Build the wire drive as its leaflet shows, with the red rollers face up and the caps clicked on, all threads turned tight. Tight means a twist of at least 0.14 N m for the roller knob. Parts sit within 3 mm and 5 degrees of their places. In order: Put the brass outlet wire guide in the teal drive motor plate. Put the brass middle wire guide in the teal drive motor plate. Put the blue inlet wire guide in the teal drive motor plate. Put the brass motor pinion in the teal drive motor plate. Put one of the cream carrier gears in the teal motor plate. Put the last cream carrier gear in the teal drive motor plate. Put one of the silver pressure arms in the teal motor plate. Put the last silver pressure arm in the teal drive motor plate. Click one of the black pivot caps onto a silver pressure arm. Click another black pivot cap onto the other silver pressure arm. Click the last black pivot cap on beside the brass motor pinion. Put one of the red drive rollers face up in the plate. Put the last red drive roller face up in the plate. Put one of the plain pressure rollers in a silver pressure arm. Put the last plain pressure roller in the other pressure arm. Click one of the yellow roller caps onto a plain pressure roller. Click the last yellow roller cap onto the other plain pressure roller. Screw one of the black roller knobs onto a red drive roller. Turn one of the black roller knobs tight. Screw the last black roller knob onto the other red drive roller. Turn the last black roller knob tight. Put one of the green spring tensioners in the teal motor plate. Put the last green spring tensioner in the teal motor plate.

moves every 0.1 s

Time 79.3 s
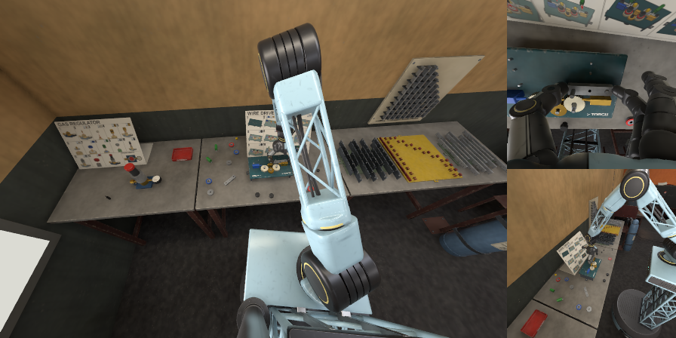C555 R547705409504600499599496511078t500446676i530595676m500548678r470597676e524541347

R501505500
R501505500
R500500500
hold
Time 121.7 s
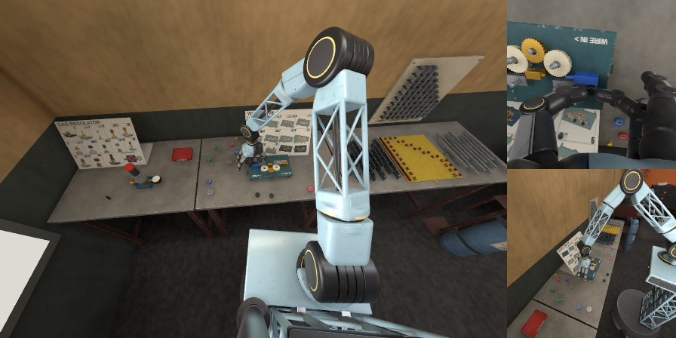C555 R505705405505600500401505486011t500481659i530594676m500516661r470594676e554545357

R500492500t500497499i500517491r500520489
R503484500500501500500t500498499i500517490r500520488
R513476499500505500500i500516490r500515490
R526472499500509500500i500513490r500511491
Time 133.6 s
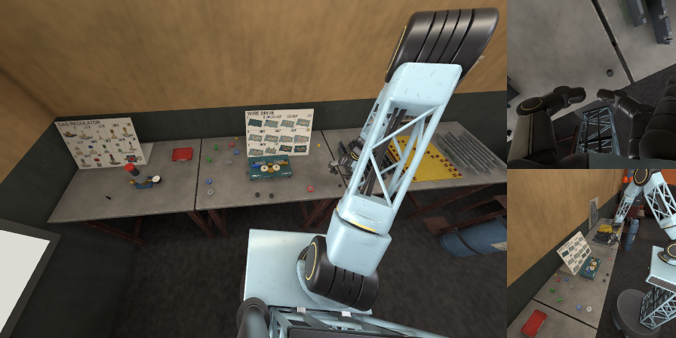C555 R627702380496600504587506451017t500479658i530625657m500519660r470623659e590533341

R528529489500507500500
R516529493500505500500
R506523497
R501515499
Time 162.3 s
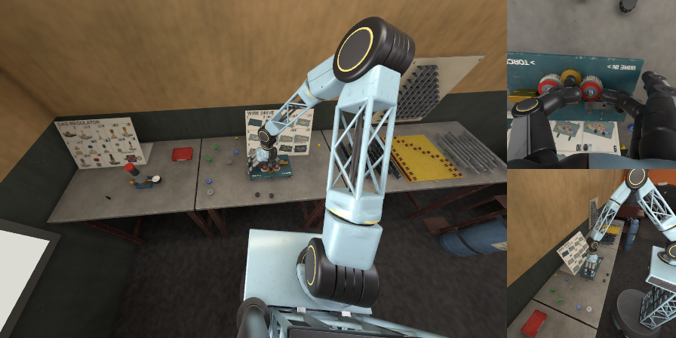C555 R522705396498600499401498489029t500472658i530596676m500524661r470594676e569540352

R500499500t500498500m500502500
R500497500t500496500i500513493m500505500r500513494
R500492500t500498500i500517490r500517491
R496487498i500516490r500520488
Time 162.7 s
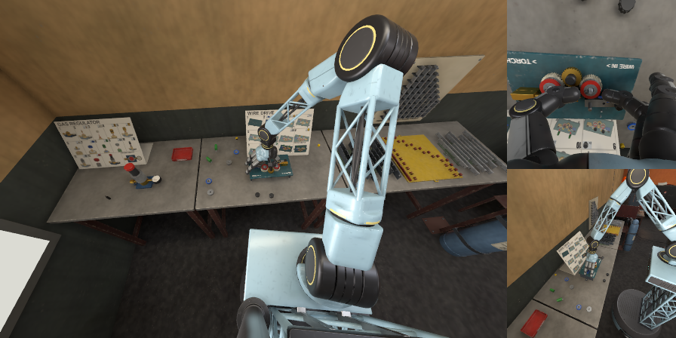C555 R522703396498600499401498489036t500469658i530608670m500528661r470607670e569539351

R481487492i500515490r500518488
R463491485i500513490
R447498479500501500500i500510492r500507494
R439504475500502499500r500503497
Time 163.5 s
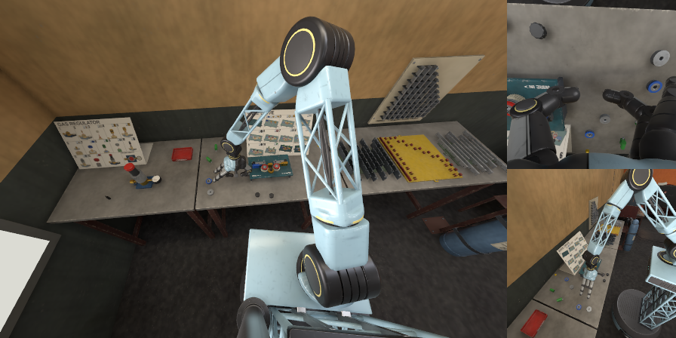C555 R478704378499600499400499492037t500469658i530624657m500529661r470621660e538538349

R436509473501502500500
R437510473e451513495
R441511475e455515495
R448512478500501500500e459516495
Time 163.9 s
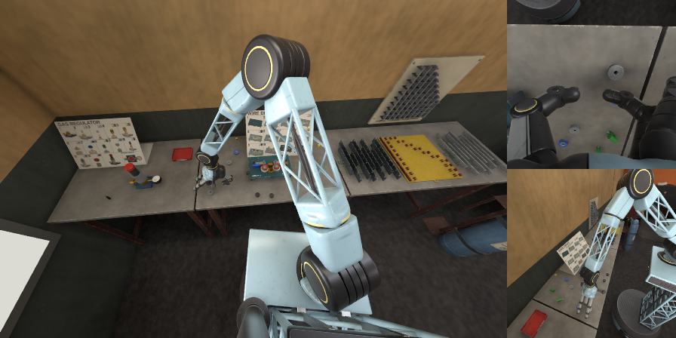C555 R453709368500600499400500494037t500469658i530625657m500529661r470621660e517544347

R458514483e465516495
R468515487501500500500e472516497
R483514493e482512500
R494511497e491508502
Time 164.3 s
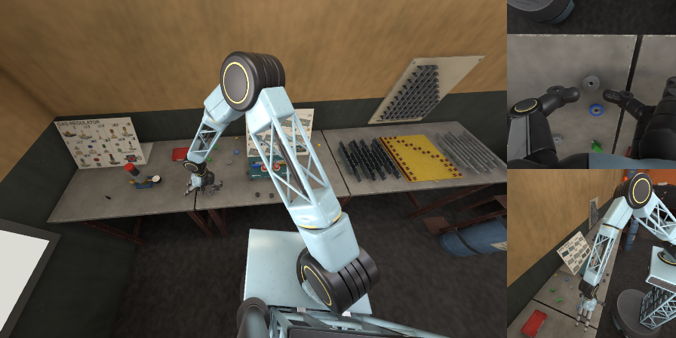C555 R442715363501600500400501495037t500469658i530625657m500529661r470621660e505550346

R500507500e497504501
Re499502500
hold
hold
hold
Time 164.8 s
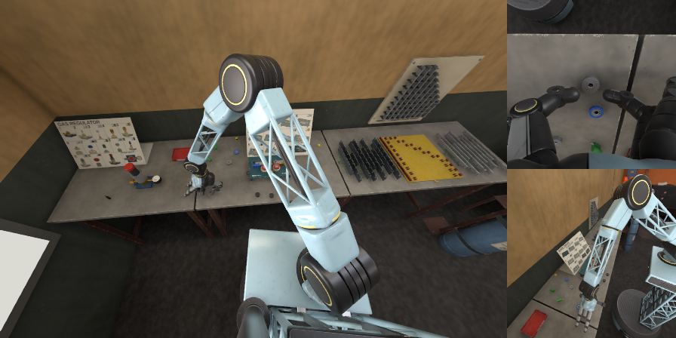C555 R441716363500600500400500494037t500469658i530625657m500529661r470621660e504551346

R501507501
R501513501
R500516501
R499513501
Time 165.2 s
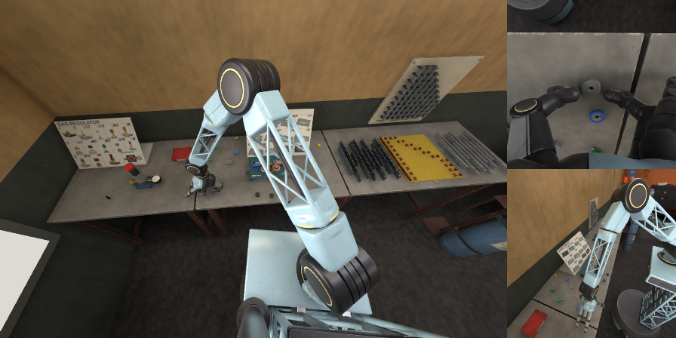C555 R442720363500600500400500494037t500469658i530625657m500529661r470621660e502554347

R500510501
R501507500
hold
hold
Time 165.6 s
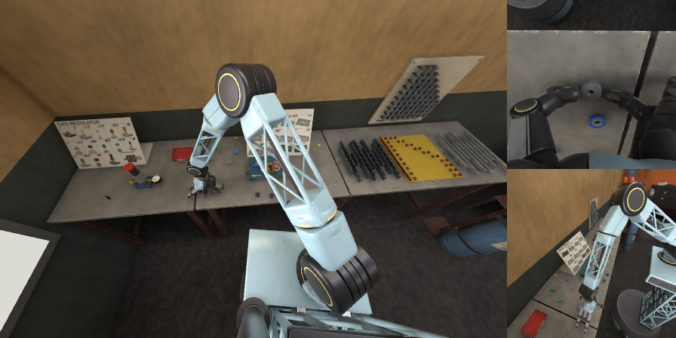C555 R442724364500600500400500494037t500469658i530625657m500529661r470621660e501556348

hold
hold
R500500500t500502500m500498500r500503497
Rt500505500m500494500
hold
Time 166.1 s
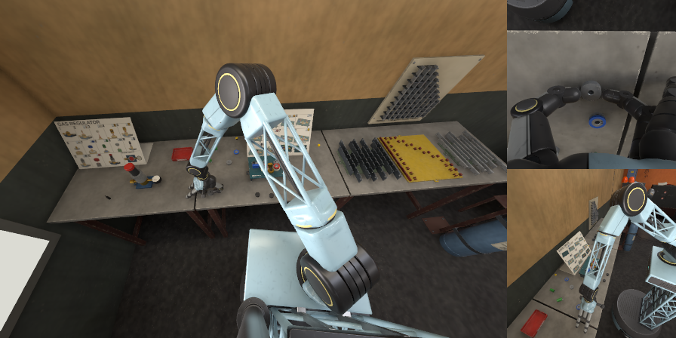C555 R442723364500600500400500494033t500471658i530625657m500527661r470621661e501556348

Rt500504500m500494500
Rt500499499m500499499
Rt500501498i500498502m500494497r500503497
Rt500503497i500493506m500492495r500499501
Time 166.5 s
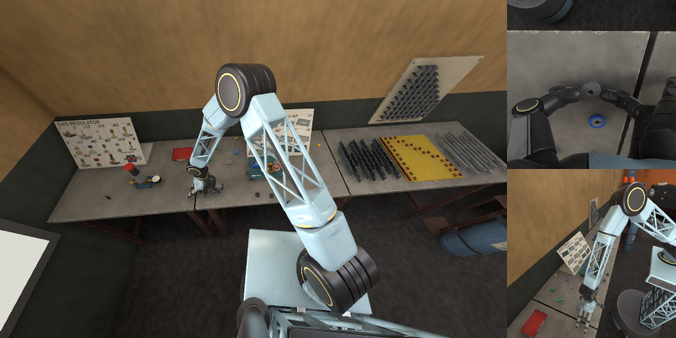C555 R442723364500600500400500494028t500472658i530624658m500523660r470620661e501556348

Rm500493497r500497502
R501499500t500506498i500492506m500492498r500496503
R501492500i500492506r500496503
R504484502t500507498i500492506m500491497r500492505
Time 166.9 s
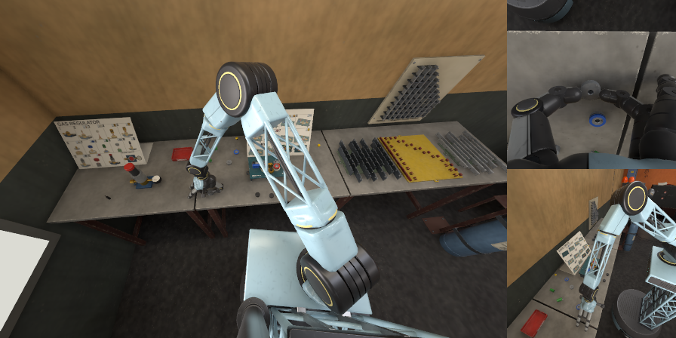C555 R442721364500600500400500494028t500472658i530614666m500523661r470615665e501555347

R517477509t500508497i500492505m500489495r500492505
R534475518i500492505m500487494r500492505
R550475527t500509496i500493504r500492505
R558477531499499500500i500492505r500492505
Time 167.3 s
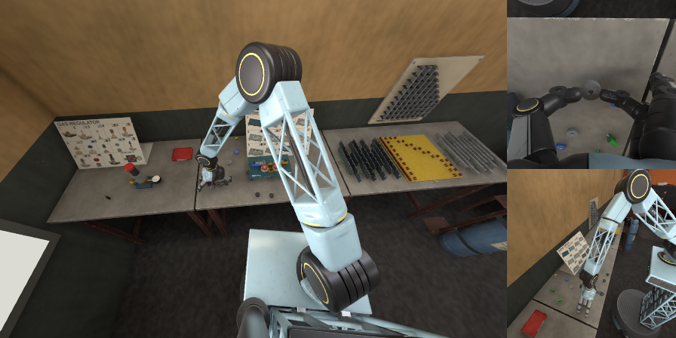C555 R457712372500600501400500494027t500472658i530605672m500523661r470605672e514547348

R561480532499498500500i500493504r500492504
R562481533
R562481533500499500500i500497501r500496502
R562481533i500498501r500496502
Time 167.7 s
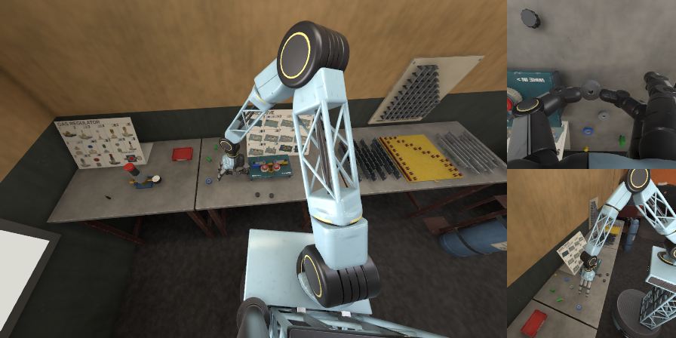C555 R480704384500600500400500492027t500473658i530599675m500523661r470598675e537540351

R562482533500499500500i500497501
R561482533
R559484532500499499500
R554487530500499499500e544499500
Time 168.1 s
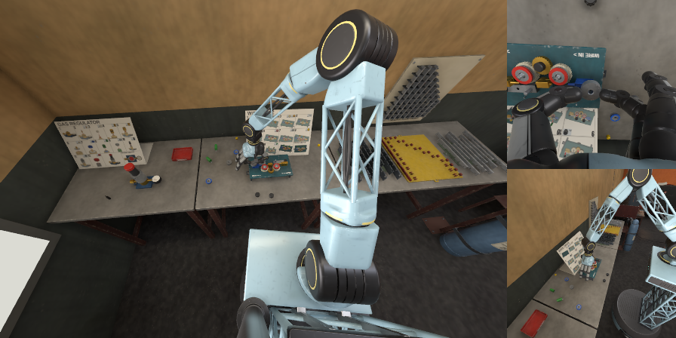C555 R508696399500600500401500490027t500473658i530595676m500523661r470595676e557536350

R545494524e536503502
R536501519e526505503
R521506511e511507504
R508509504e502506505
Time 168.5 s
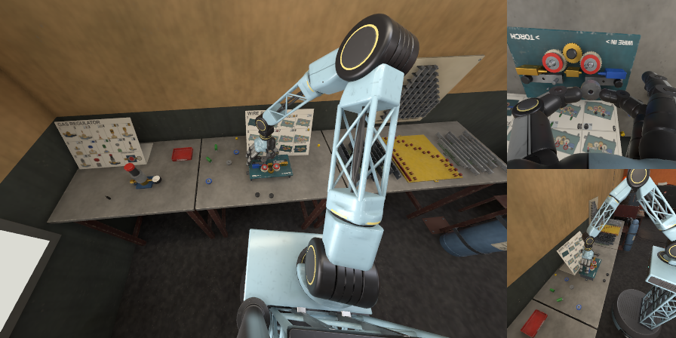C555 R521697406500600500401500490027t500473658i530595676m500523661r470595676e570538351

R501508500e497504504
R499504500500499500500e497502502
hold
R500499500500500500500
hold
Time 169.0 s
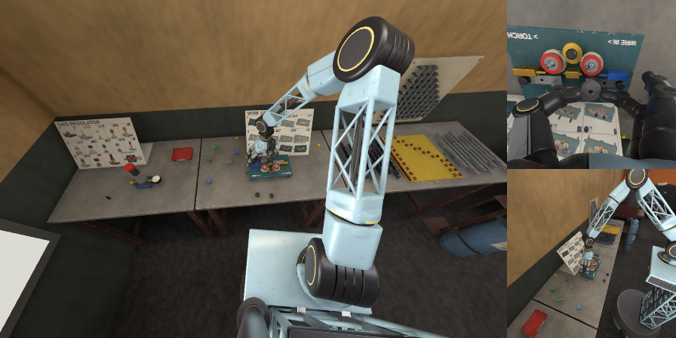C555 R521699406500600500401500489027t500473658i530595676m500523661r470595676e569540352

hold
hold
R500501499501500501500
R502502499502500503500
R503504499502500503500
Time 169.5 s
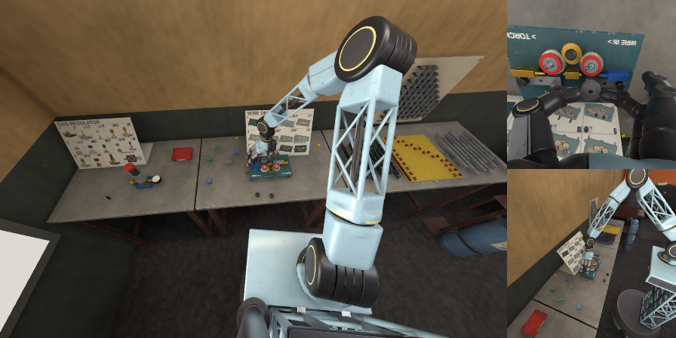C555 R521700406498600502401498489027t500473658i530595676m500523661r470595676e570539352

R502505500
R500505500
R500500500
hold
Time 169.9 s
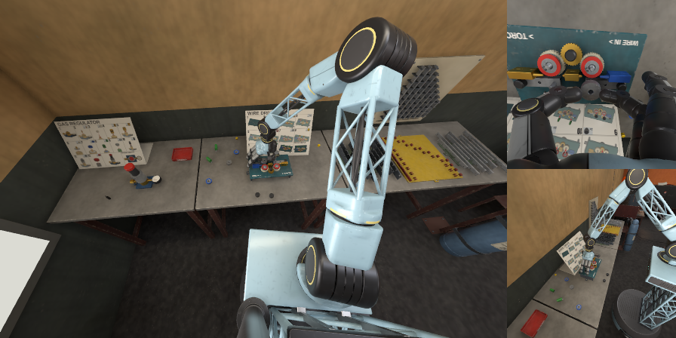C555 R521701406497600502401497489027t500473658i530595676m500523661r470595676e570540352

hold
R500499500
hold
hold
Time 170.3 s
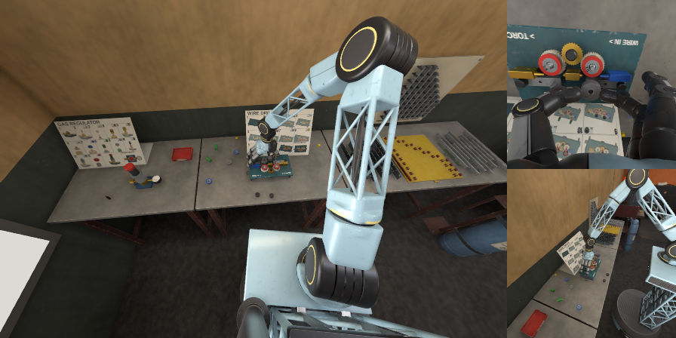C555 R521700406497600502401497489027t500473658i530595676m500523661r470595676e571540352

R500495500
R499492500
R500493500
R500497500
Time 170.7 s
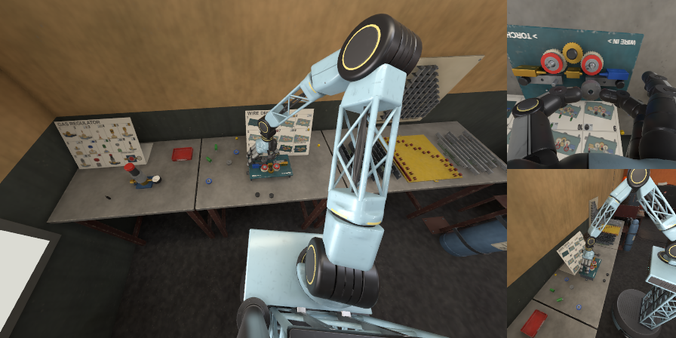C555 R521698406497600502401497489027t500473658i530595676m500523661r470595676e571538351

hold
hold
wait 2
R500501500499500500500
R499504500498500500500
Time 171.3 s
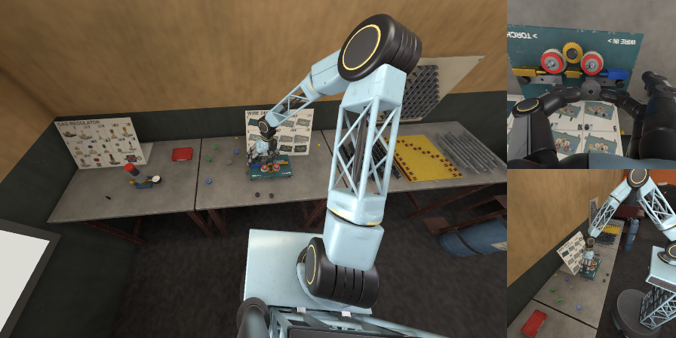C555 R521698406497600502401497489027t500473658i530595676m500523661r470595676e571539351

R500505500
R500505500
R500504500
R500505500
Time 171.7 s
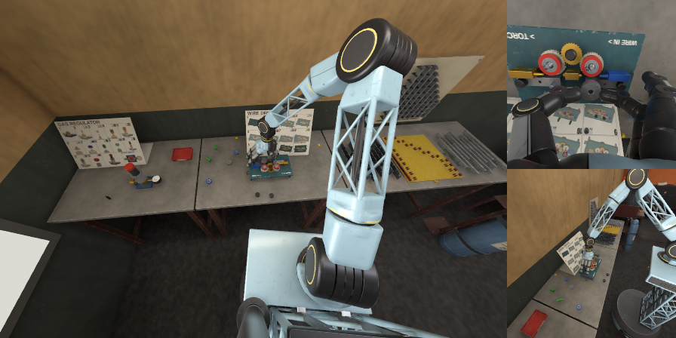C555 R521701406497600500401497489027t500473658i530595676m500523661r470595676e571541353

R500505500
R500505499
R500504499
R501505500
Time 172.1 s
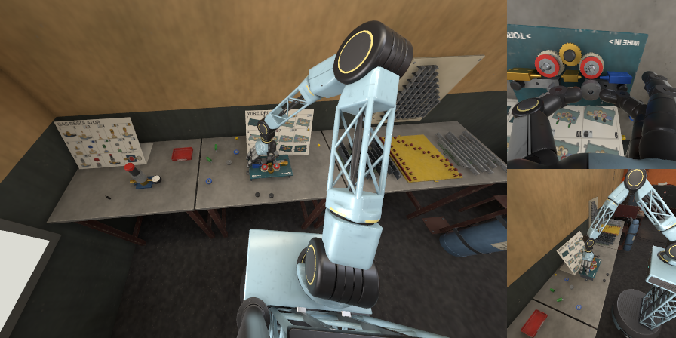C555 R521703406497600500401497489027t500473658i530595676m500523661r470595676e571542354

R501505500
R500505500
R500504500
R500504500
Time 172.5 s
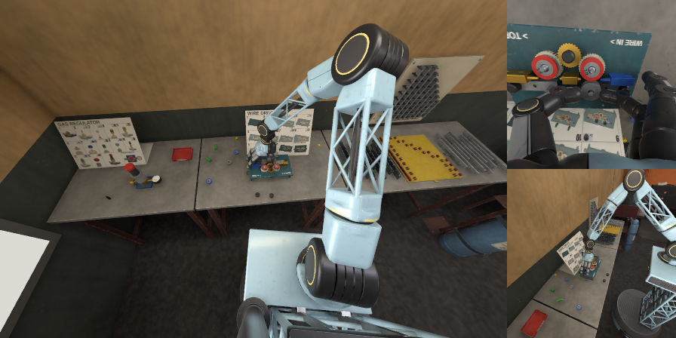C555 R521705406497600500401497489027t500473658i530595676m500523661r470595676e570543355

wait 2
Rt500506497i500499500m500490495
Rt500502499m500496499
R500500500t500499500i500501500m500501500
Ri500501500
Rt500499500m500502500
R500498500t500498500m500502500
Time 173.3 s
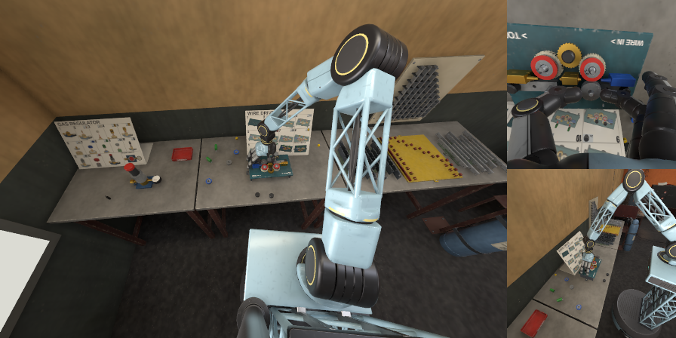C555 R521705406497600500401497489029t500472658i530596676m500524661r470595676e570543355

R499492500t500496500i500503498m500504500r500504498
R496486500500501500500i500516491m500504500r500516491
R482485504500506500500t500498500i500517490r500517491
R466489508499512499500i500516490m500501499r500516490
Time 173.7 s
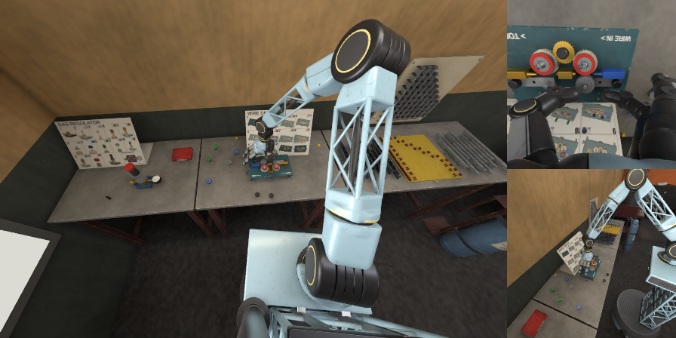C555 R516700408497600501400497495036t500469658i530610668m500528661r470611668e568541354

R451496511499519499500i500514490r500514490
R445500512499524499500i500511492r500511491
R443503512499528499500i500508494r500508493
R444505512500530499500
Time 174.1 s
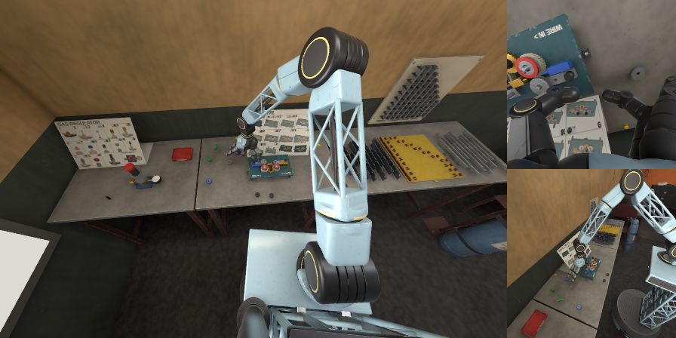C555 R493700412498600499405499531036t500469658i530624658m500528660r470620661e550544356

R445507512500530499500r500505496
R446509512500529499500t500501500i500501499
R451514511500526499500e456522505
R456520509501522499500e461525506
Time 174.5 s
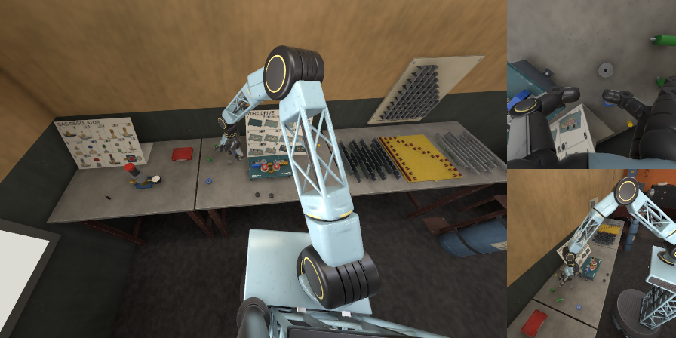C555 R472705417500600499425501567036t500469658i530623658m500528660r470625657e530552358

R468524507501515500500i500502498e469524506
R480525505501510500500e477522506
R491521502501505500500
R498515501
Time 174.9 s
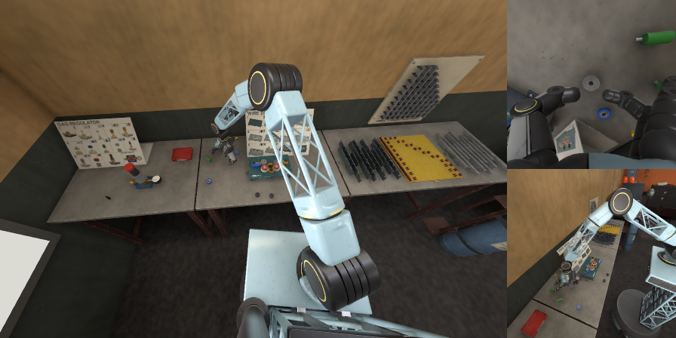C555 R464715419501600499435501576036t500469658i530623659m500528660r470625657e519562361

R500507500501500501500
hold
hold
R500500500
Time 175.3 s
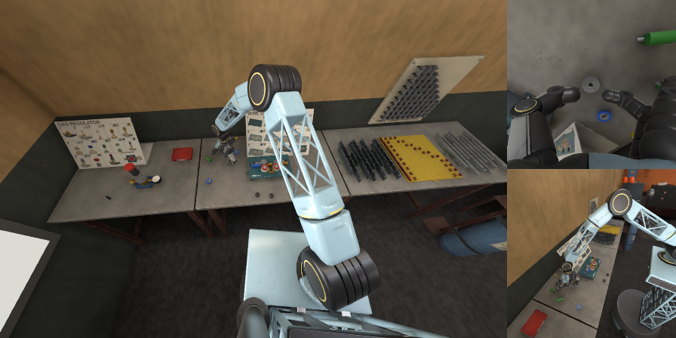C555 R464716419500600500435500576036t500469658i530623659m500528660r470625657e519563361

hold
hold
hold
R501506500
R501513500
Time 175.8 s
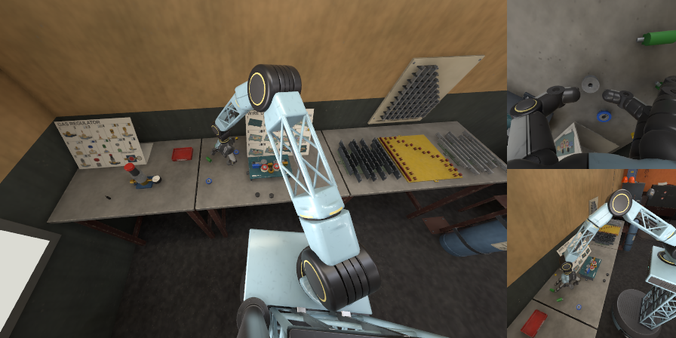C555 R464717419500600500435500576036t500469658i530623659m500528660r470625656e519563362

R501516500
R501514500
R501511500
R500507500
